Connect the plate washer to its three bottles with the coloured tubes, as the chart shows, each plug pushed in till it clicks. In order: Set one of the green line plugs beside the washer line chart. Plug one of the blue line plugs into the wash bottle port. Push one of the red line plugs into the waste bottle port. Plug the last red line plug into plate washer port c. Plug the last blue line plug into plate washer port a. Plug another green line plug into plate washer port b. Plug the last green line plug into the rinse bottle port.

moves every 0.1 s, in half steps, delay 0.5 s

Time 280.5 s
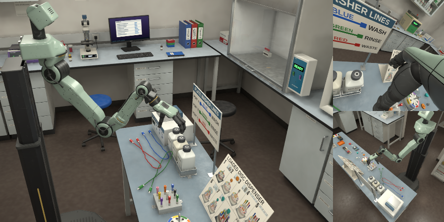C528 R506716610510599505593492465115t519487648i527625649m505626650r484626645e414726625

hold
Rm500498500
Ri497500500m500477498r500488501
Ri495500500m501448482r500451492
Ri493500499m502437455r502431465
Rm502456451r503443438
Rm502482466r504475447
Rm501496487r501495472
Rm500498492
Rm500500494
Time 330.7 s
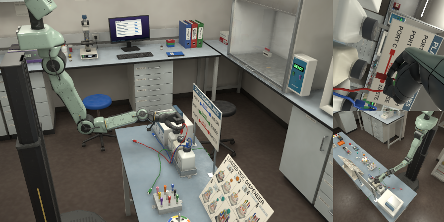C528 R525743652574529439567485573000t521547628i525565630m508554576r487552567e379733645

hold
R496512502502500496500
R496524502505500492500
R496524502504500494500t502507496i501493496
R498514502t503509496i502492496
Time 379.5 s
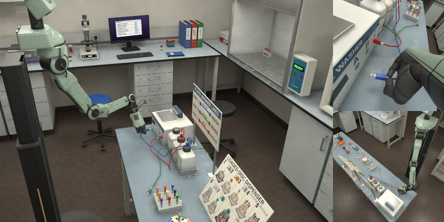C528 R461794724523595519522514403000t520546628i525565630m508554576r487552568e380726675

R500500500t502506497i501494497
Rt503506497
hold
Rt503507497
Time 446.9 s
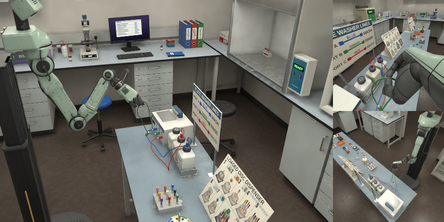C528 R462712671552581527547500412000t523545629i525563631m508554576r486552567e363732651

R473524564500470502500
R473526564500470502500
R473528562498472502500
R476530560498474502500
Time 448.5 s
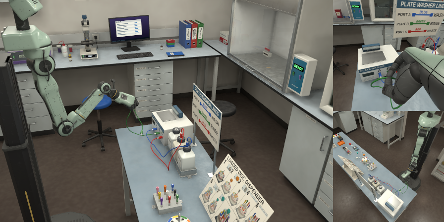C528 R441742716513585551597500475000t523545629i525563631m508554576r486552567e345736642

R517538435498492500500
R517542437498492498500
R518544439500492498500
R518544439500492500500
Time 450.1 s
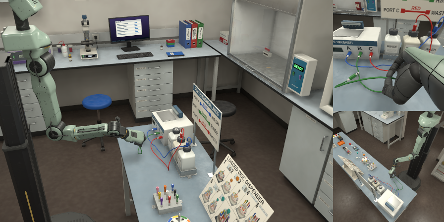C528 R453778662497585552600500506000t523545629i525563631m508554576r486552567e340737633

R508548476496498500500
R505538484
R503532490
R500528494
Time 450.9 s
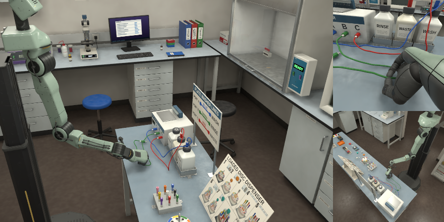C528 R458802646493586550599500513000t523545629i525563631m508554576r486552567e351736630

R500500500500498500500i502490494
Rt500507496i501495496m500499503r500498503
Rt500499498i500504498m500499509r500497508
Rt500493500i499510500m500500508r500499508
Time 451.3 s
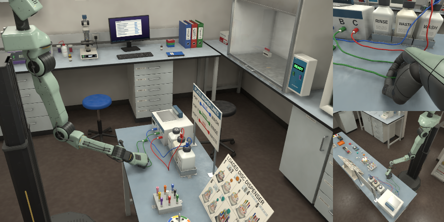C528 R458805645494587550599500512000t523545629i525563631m508554576r486552567e352736629

Rt500492501i499511501m500500505r500498508
Rt500493501i499508501m500500503r500499505
Rt500498500i500503500m500499506
hold
Ri500499500
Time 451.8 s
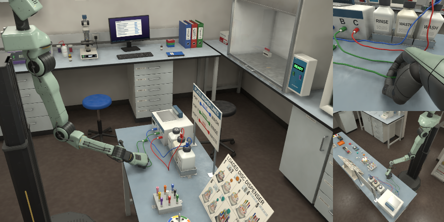C528 R458806645493587550599500513000t523545628i525565630m508553579r487550571e352736629

hold
hold
R500478500t500501500i500499500
R500454504500502500500t500503499i500497499m500500498r500500499
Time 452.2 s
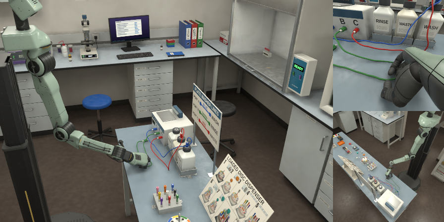C528 R458806645493587550599500513008t522537629i524576631m508552587r487548579e352736629

R495438516498514500500t500499500i500499500m499500500r500500501
R490434531498526500500t500502499i500497499m500500499r500500499
R487446545500532500500t500500501i500501500m500500501r500500501
R484464551500536498500
R486478549500536498500
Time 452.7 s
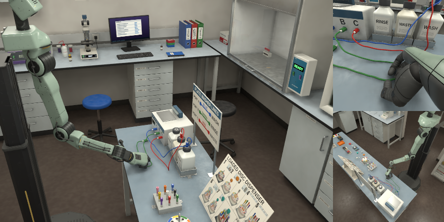C528 R458804645493587550599500513006t523538628i524575631m508552590r487549579e352736629

R489486545500532498500
R489490541500530500500
R489492539500530500500
R489492539500530498500
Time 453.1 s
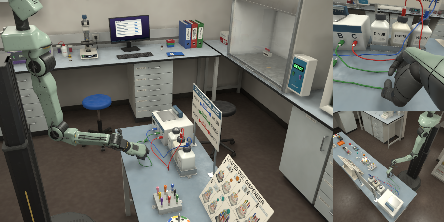C528 R457791651502587549600500496004t523540628i524572630m508552589r487549579e341737633

R489494539500530498500
R489496539500530500500
R489498539498530500500
R489498539498532498500
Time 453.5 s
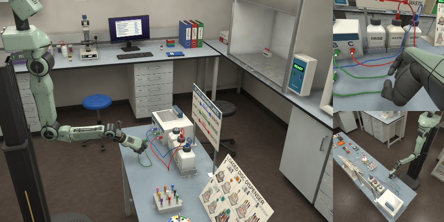C528 R454787661514588546596499471005t523539629i524574630m508552590r487548580e330737634

R487498543500536498500
R486500549500538500500
R486502559498542500500
R485506569498546500500
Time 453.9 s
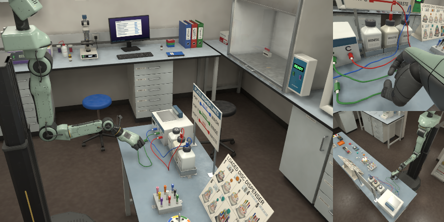C528 R452786669525588541587498450005t523539629i524574630m508552590r487548580e328737632

R485510575500548500500
R486516579500546502500
R492526578498538502500
R505540563498522502500
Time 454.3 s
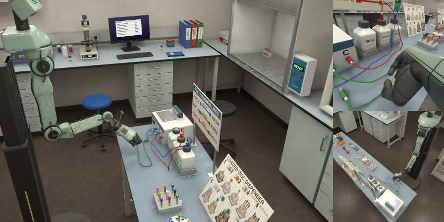C528 R450785678537588532570496429005t523539629i524574630m508552590r487548580e333737633

R517548543500508504500
R520544524502502504500
R517534511
R510518505
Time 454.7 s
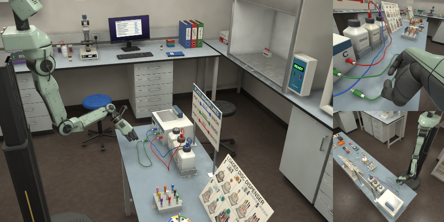C528 R447787694547587516541495409005t523539629i524574630m508552590r487548580e347736647

hold
hold
R498500498
R502502500
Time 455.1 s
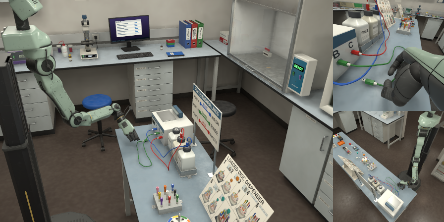C528 R450795704548587510531494405005t523539629i524574630m508552590r487548580e357731661

R512510505500500502500
R519518511498500504500
R521522512498500504500
R519522509500500504500
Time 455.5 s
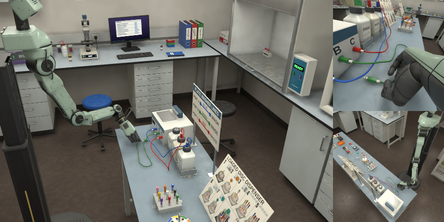C528 R451798705547587511531495405005t523539629i524574630m508552590r487548580e358730662

R516520507
R512518505
R508514503
R504508500
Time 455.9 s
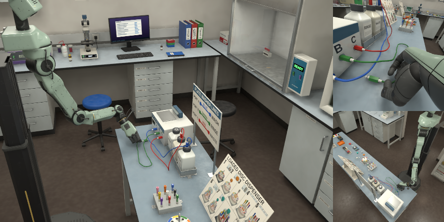C528 R453801706546588510531495405005t523539629i524574630m508552590r487548580e361729665

R502508500
Rt499498501
hold
Rt499497502
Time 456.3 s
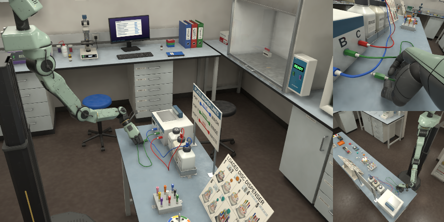C528 R457805707545589510531495405005t523539629i524574630m508552590r487549580e366725670

hold
hold
R502500498500500504500t499496503
R502496498502500506500
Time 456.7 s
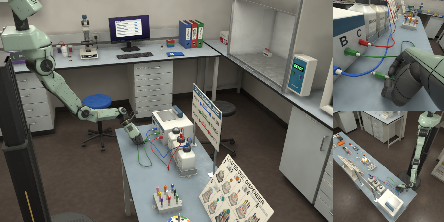C528 R457806708545589510531495405003t523541627i524574630m508552590r487549580e367725671

R504494500503500508500
R504494502503500508500
R506498502504500506500
R504504502t500502499
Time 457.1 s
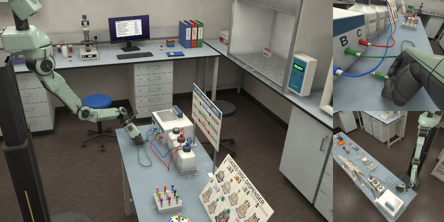C528 R458806708545589510531495405003t523541627i524574630m508552590r487549580e367725671

R502508500
R500510500
hold
hold
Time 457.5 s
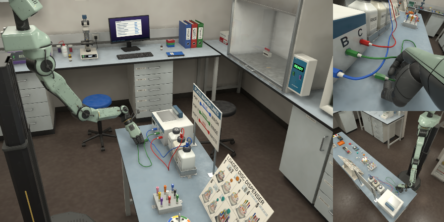C528 R458805708539591512531499405007t522537630i524574630m508552590r487549580e367725670

R500506498
Rt500500499i500499500r500500499
Rt500502499i500496499m500500497r500500497
Rt500504498i501495498m500499496r500500496
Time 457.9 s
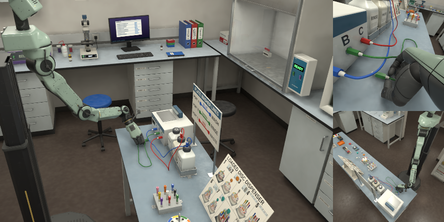C528 R459806708538591513531501405005t522539628i524574630m508552590r487549580e369724670

Rt500504499m500500496r500500496
Rt500502500i500499500m500500496r500500497
Rt500500501m500500496r500500497
Rt499497502i499502502m500500496r500501497
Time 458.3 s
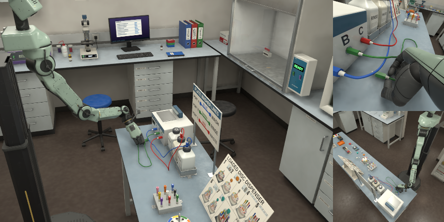C528 R459806708538591513531501405004t523539628i524573630m508552590r487549579e369724670

Rm500501500r500501500
Rt500499501i500500501m500501503r500500503
R504504500t500503499i500497499r500500502
R506504502t500507498i501494498m500500499r500500499
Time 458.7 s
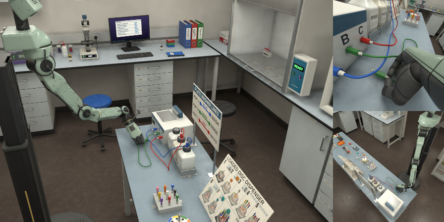C528 R459806708538591513531501405000t523543626i525569629m508552584r487549575e369724670

Rt500508497i501493497m500500496r500500497
Rt500506498r500500497
Ri501495498m500500496r500501497
Rt501506498m500500496r500501497
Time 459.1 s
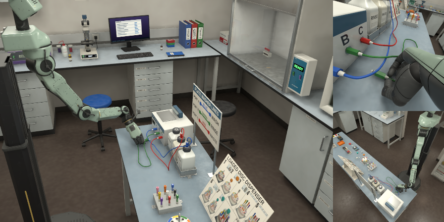C528 R459806708538591513531500405000t523542627i524569630m508553584r487549575e369724670

Ri501494498r500501497
Rm500501498r500501497
hold
Rt500507498m500501499
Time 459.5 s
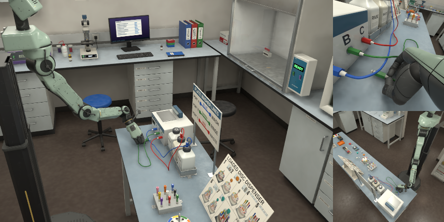C528 R459806709538592513531501405000t523546626i525566628m508553581r487549573e369724671

hold
Ri501494497
R502504498i501493497
hold
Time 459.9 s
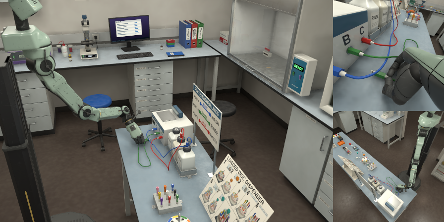C528 R459806709538591513531501405000t523546627i525566629m508553577r486551568e369724671

Ri501494497
Rt500502499i500498499m500499504r500499503
R500502498t500496500i500504500m500499507r500497508
Rt500493501i499508501m500499512r500499508
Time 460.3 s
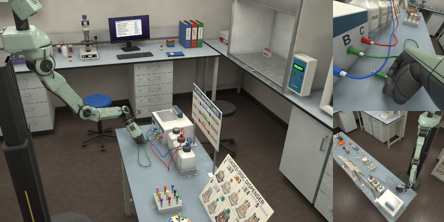C528 R459806709538591513531501405000t523546627i525566629m508554576r486551568e369724671

Rt500493502i499508501r500499507
R500502500t499494502i499506501m499500506r500499505
Rt499495502i499504501r500499503
Ri499503501m500500501
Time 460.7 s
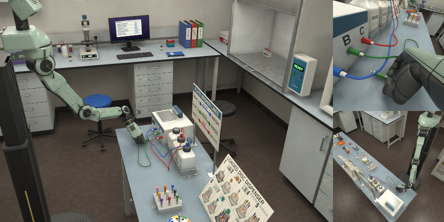C528 R459806709538591513531501405000t523546627i525566630m508553578r487550570e369724671

Rt499496502
R500502500
R500500500498498502500t500499501i500501500
R500496500495498508500t500503499i501497499m500500498r500500499
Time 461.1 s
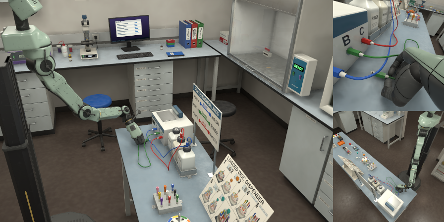C528 R459806708538591513531500405003t523541628i524574630m508552589r487548578e369724671

R502492500495498514500t500506498i501494498m500499496r500500496
R502490502495498516500t500508497i501492497
R500494500495498512500t500497501i500501501m500500499r500500499
R500496500498498506500t499495502m500500503r500500504
Ri499504502r500500504
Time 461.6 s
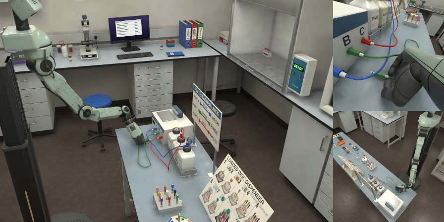C528 R459806708538592513532500405007t523538629i523576631m508552590r487548580e369724671

Rm500501503
hold
hold
R504502500
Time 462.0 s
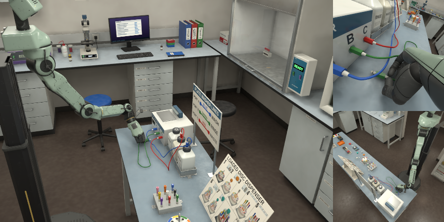C528 R459804708528595510533500406000t523544627i525570629m508552586r487548576e372722673

R510504499500498500500
R508506499
R504508500500498500500
R502508500
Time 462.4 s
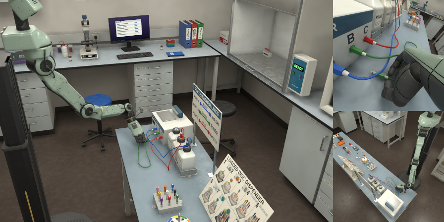C528 R459804708528596510534500406005t522539629i524574631m508553590r487548580e372722673

R500508500
Rt501500500
hold
Rt500500501
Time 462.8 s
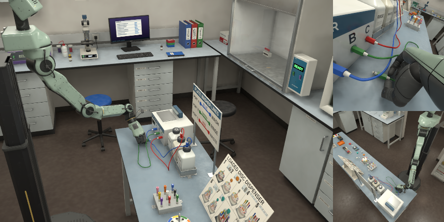C528 R460805708527596510535500406005t522539629i524574631m508553590r487548580e374721673

hold
Ri500499500
Rt500504501i501495500
hold
Ri501495501
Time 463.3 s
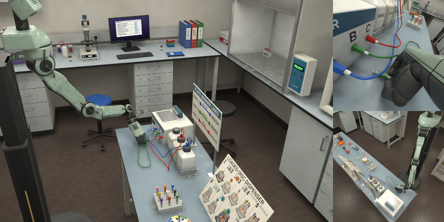C528 R461806708528596510535500406005t522539628i524574630m508553590r487548580e374721674

Rt499502501i500495501
Rt499502500i500495500
R500506498t500500499i500498499m500500499
Rt500505498i501495497m500500497r500500497
Rt501508496i502492495m500499496r500500496
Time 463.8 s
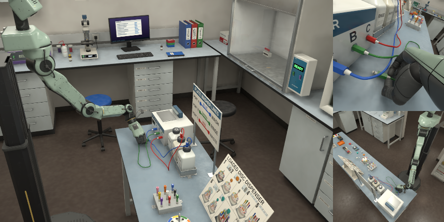C528 R461806709528596510535500406000t523543628i525569630m508553590r487548580e374721674

Rt501509497i502492496m500500496
Rm500500496r500500496
Rm500500496
Rm500500496r500500497
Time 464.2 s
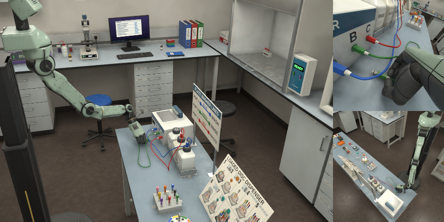C528 R461806708528596510535500406000t522543628i525566631m508553590r487548580e374721674

Rm500500496r500501497
hold
Rm500500496r500501497
hold
